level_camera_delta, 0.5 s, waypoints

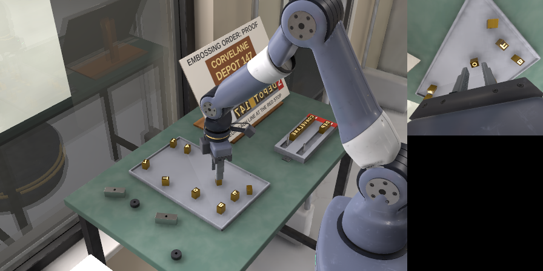R 25 819 938, 0 100 1, 26 1 -97, 32. Base. Camera 874, -1 60 80, 100 2 0

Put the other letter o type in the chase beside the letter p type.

R501521500500499500500 B500500500
